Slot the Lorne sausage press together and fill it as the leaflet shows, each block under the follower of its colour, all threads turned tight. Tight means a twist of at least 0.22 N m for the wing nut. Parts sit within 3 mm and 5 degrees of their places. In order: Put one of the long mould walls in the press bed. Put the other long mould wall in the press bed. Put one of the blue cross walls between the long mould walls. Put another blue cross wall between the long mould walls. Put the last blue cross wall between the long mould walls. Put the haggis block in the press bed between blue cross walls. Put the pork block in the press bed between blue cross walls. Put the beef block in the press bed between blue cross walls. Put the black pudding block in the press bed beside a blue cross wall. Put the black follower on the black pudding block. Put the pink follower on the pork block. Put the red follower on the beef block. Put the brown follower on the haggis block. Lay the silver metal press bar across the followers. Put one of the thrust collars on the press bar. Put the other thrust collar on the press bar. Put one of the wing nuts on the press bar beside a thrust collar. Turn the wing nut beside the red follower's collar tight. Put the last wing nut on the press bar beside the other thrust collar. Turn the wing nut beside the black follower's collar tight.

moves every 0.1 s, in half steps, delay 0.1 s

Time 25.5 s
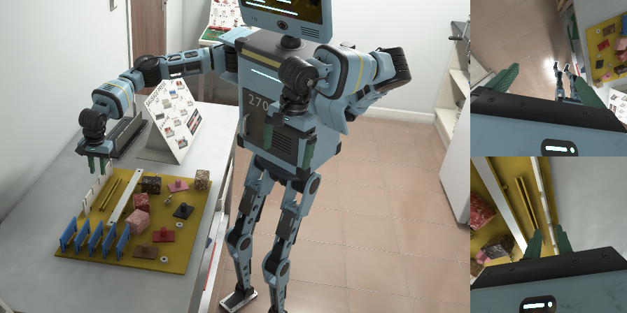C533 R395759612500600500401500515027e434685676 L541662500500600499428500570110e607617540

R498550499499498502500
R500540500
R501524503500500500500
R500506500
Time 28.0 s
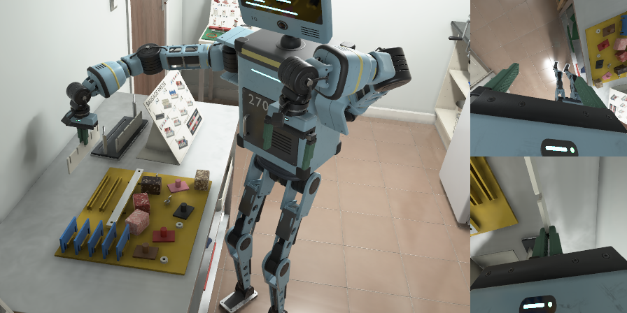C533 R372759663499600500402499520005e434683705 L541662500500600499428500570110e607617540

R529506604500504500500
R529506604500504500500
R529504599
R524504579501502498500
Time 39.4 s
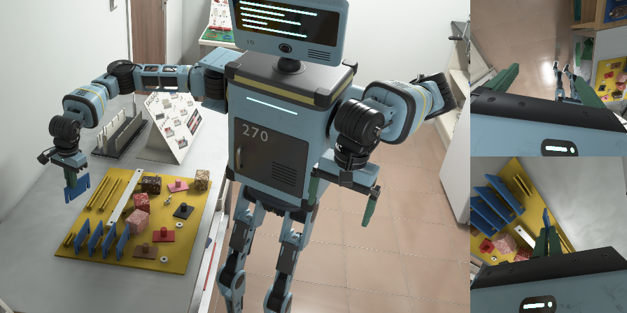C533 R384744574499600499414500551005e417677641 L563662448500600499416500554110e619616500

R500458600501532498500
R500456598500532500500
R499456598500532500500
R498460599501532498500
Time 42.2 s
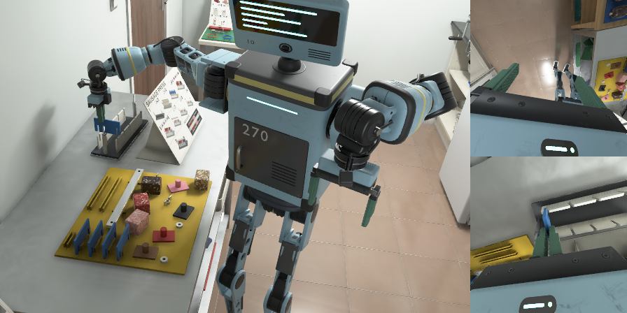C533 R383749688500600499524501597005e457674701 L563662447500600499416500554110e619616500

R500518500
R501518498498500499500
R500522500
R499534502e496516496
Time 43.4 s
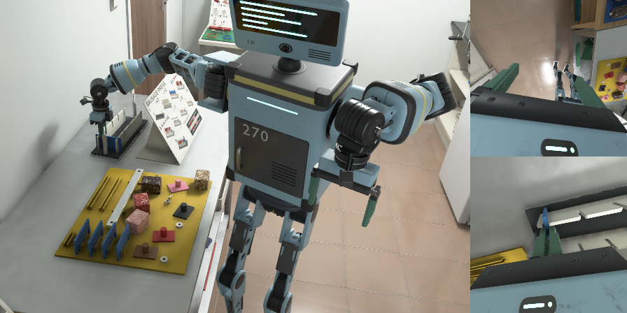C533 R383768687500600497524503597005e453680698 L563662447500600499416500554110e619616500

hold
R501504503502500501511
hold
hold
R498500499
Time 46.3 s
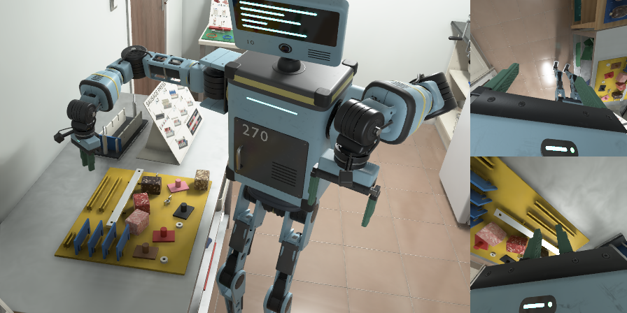C533 R391746597501600499427501569028e425673667 L563662447500600499416501554110e619616500

R510528398499466502500e469506409
R508528399500466500500
R508528399500466500500
R509532400500466500500
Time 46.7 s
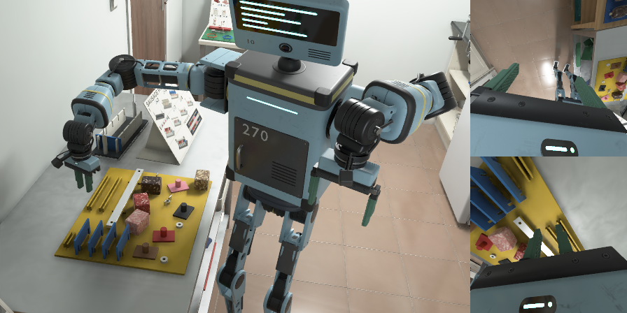C533 R393753574501600500412501547028e418675647 L563661448500600499416501554110e619616500

R510528398499466502500
R510528398499466502500
R508526412500470500500
R506520434500478500500
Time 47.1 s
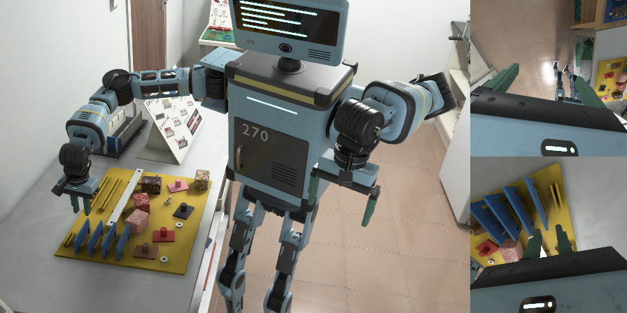C533 R396759552501600500403501523028e416679624 L563662448500600499416501554110e619616500

R502510459499486502500
R502504483
hold
hold
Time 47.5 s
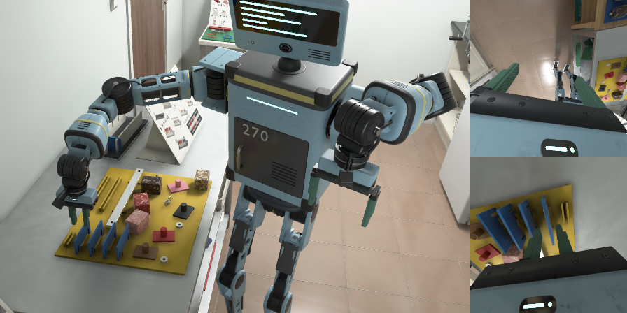C533 R396761544500600500401500514028e418682614 L563662448500600499416500554110e619616500

hold
hold
R499520502498500499500
R499538502
R499540502
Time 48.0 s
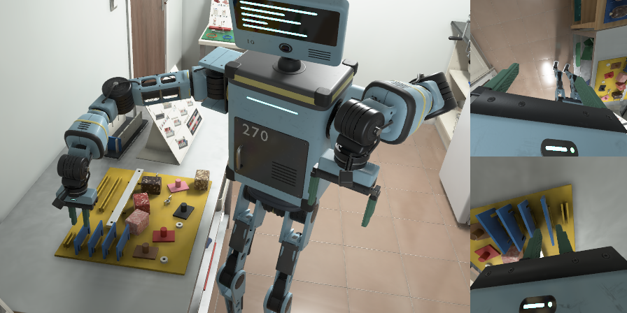C533 R396763544500600500401500515028e418683614 L563662447500600499416500554110e619616500

R500532500
R501518498
R502506501
hold
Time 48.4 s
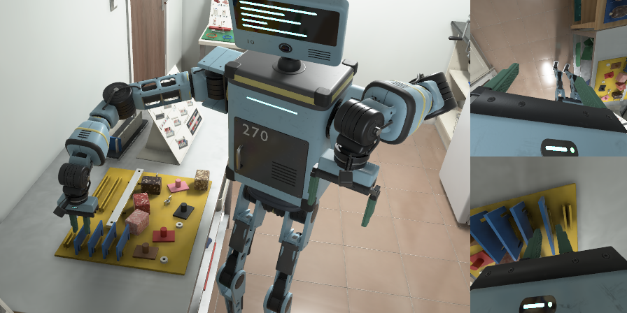C533 R396770544501600500401501515028e419686613 L563662447500600499416500554110e619616500

R500500500500500500472
hold
hold
hold
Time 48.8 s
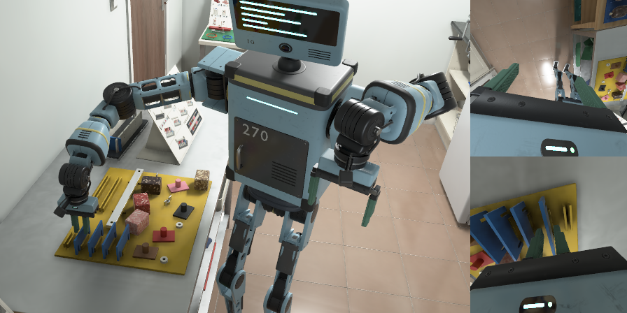C533 R396770545501600499401501515014e419686613 L563662448500600499416500554110e619616500

hold
hold
R500496500
R500474500e494480508
R500450504498502499500e491468518
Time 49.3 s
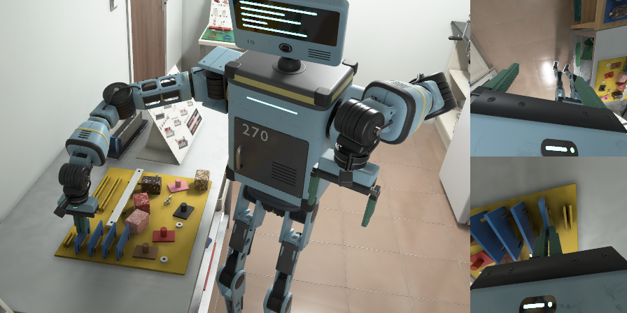C533 R396770544501600499401501515005e419686613 L563662448500600499416500554110e619616500

R499442524500508500500
R496444549500516500500
R498454577500524500500
R497456592500528500500
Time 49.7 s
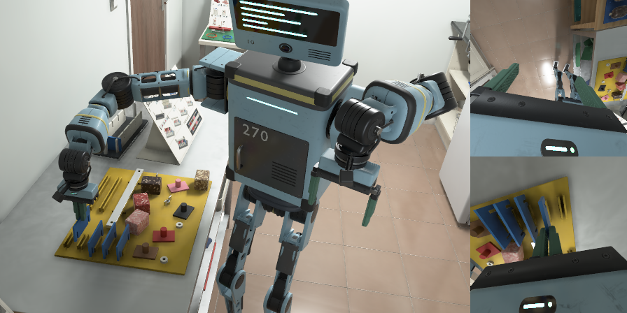C533 R396758550500600499402500521005e416679621 L563662447500600499416500554110e619616500

R498456599501530498500
R500458600501530498500
R498458599500530500500
R497458601500532500500
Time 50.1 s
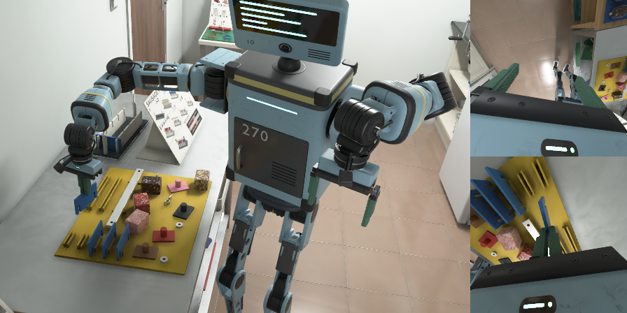C533 R396748571500600499409501542005e417675644 L563662448500600499416500554110e619616500

R497458601501532498500
R497460601503530499500
R498460599503530499500
R498458599500530500500
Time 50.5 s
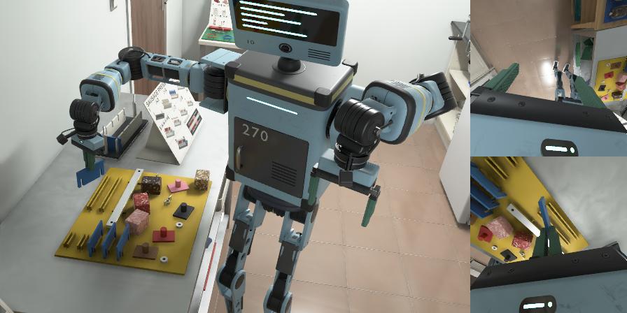C533 R395739594500600499422501562005e424672665 L563662448500600499416500554110e619616500

R497460601500530500500
R499464602501532498500e552508570
R498470604501532498500e555512565
R497478606502532501500e556510559
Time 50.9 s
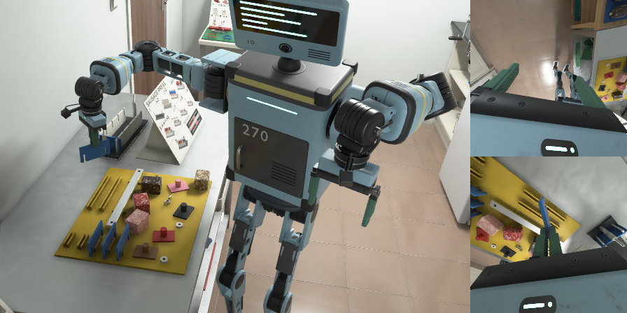C533 R395731616500600499439501579005e435673683 L563662448500600499416500554110e619616500

R497486606502532501500e559506556
R498494608500532500500e558506549
R497498610501534498500e558504544
R498498608500534500500e557504539
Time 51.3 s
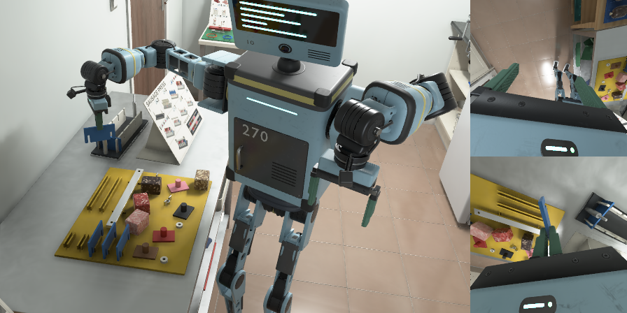C533 R394727640500600499460501592005e448674695 L563662448500600499416500554110e619617500

R498500608502532501500e551504532
R498500608502532501500e548502528 L500500500
R498506608502532501500e544502524
R499514606500532500500e539502519
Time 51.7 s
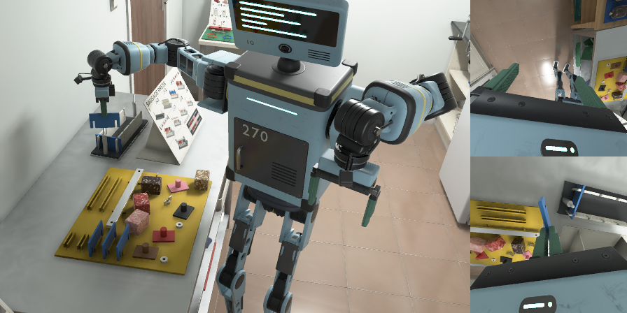C533 R393727664500600499485501599005e460675703 L563662448500600499416500554110e619616500

R499530602500532500500e531506513
R500546596502530501500e524512510
R498560586502526501500e517516506
R498566577502522501500e510520503
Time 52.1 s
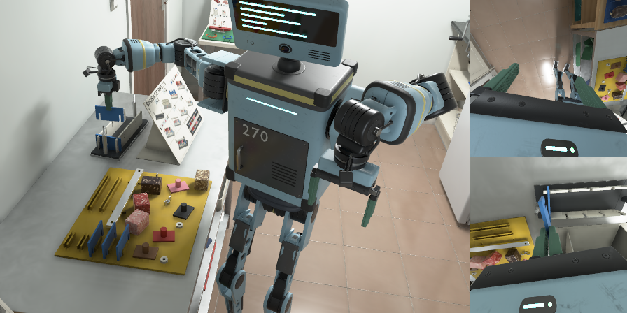C533 R393734687500600499509501600005e468677706 L563662448500600499416500554110e619617500

R499558560502518501500
R500542540500512500500
R499522520500506500500
R500506504
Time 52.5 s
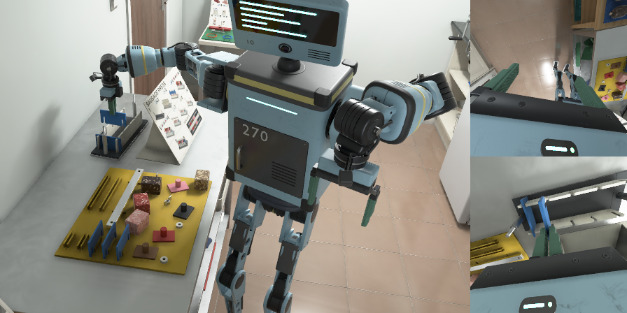C533 R392746700500600499523501597005e469681707 L563662448500600499416500554110e619616500

hold
hold
hold
Re497484501
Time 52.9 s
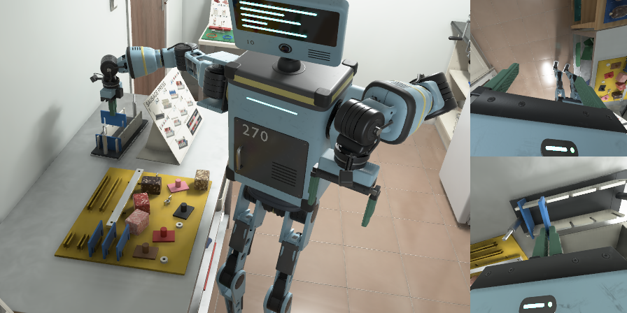C533 R392747701500600500524500597005e469681706 L563662448500600499416500554110e619616500

Re493464501
Re489456499
Re490458497
Re489458495
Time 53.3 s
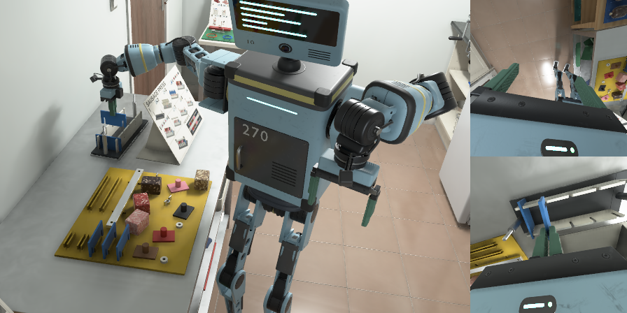C533 R392747701500600500524500597005e467674707 L563662448500600499416500554110e619616500

Re487458494
Re486460493
hold
Re496488496
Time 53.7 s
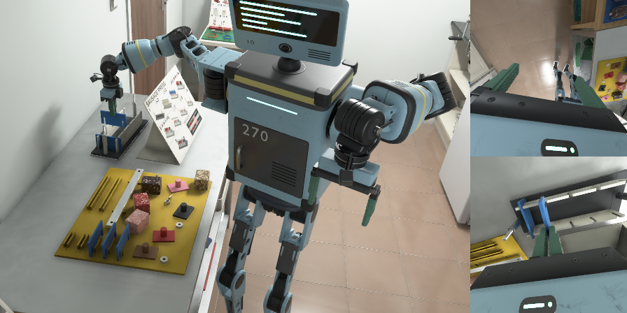C533 R392747701500600500524500597005e465665705 L563661448500600499416500554110e619616500

hold
hold
R498498499
hold
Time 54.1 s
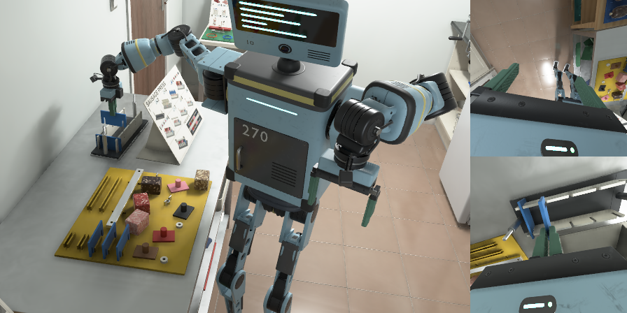C533 R392747701500600500524500597005e464664705 L563661448500600499416500554110e619616500

R500504500
R501514503498500499500
R501520503497500501500
R500520500
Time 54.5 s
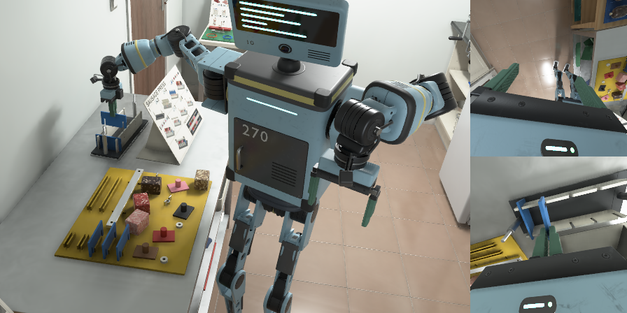C533 R392749701500600499524501597005e464664705 L563662447500600499416500554110e619616500

R502518501
R500518500
R500526500
R500538500
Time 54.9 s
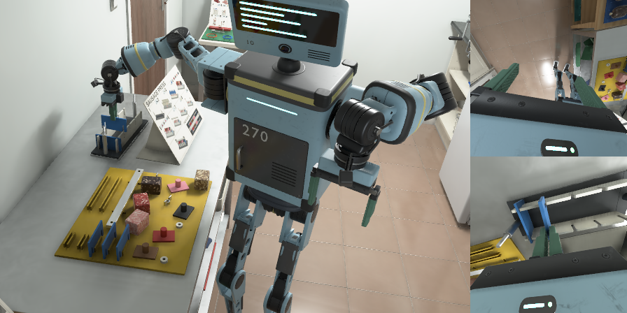C533 R393754701500600498524502597005e463666704 L563662448500600499416500554110e619616500

R500548500
R500550500e488526496
R502544501
R502534501
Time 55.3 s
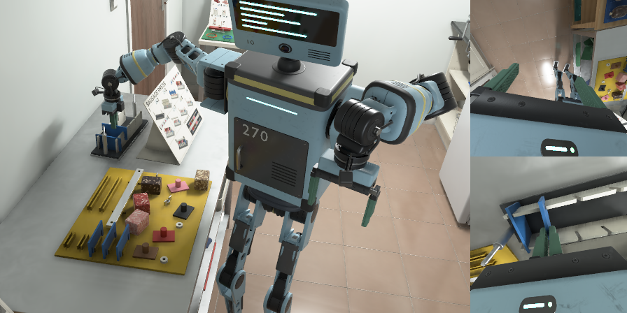C533 R392764701500600498524502597005e460670703 L563661448500600499416500554110e619616500

R502524501
hold
hold
hold
R500502500500498500511
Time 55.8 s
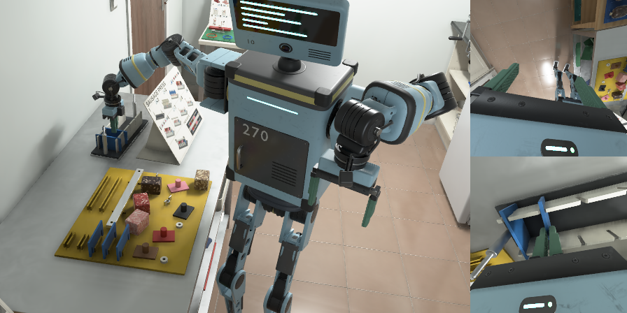C533 R393768701499600498524502597005e459673703 L563662447500600499416500554110e619616500

hold
R500502500500500500500
hold
R500490500
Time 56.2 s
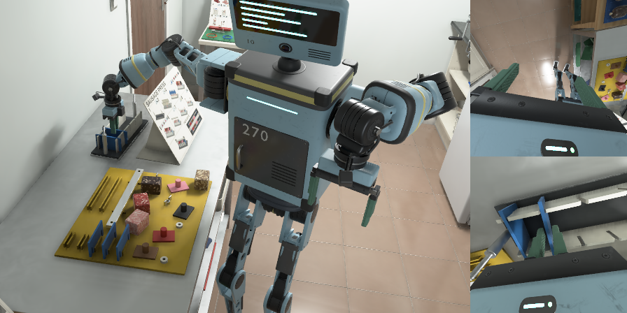C533 R393768701500600498524502597016e459673703 L563662448500600499416500554110e619616500

R500464500
R504448488500496500512
R509452464500488500500e518476509
R515466438500482500500e513480504
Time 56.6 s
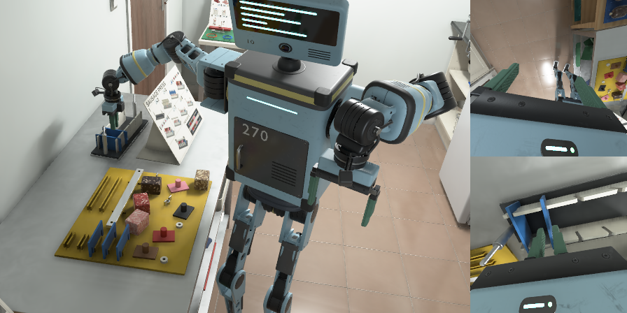C533 R393762700499600498523502597020e461669704 L563661448500600499416500554110e619616500

R519476416500476500500e506480501
R524484402501470498500e499482497
R525486401498470499500e493486496
R525486401498470499500e487490494
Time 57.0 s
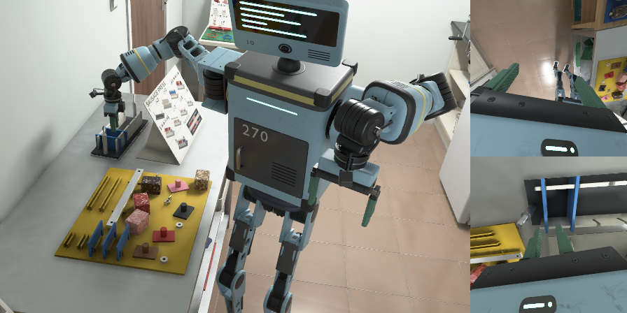C533 R397756683500600499504501600028e463665704 L563661448500600499416500554110e619616500

R523484400500470500500e482494491
R525486401500470500500e476496486
R525486401501470498500e470500483
R525486399501468498500e467504481
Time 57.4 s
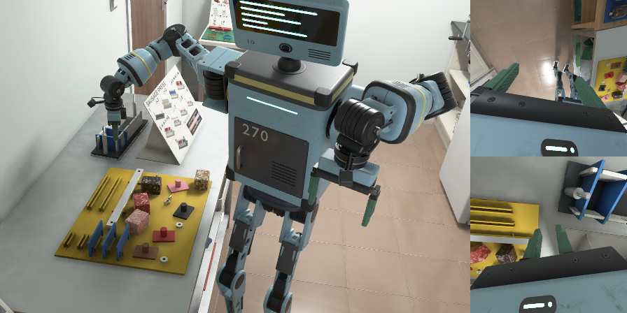C533 R403752661500600499481501598028e459663702 L563662448500600499416500554110e619616500

R523484400498470499500
R523486400498470499500
R521488399500470500500
R519492398500470500500
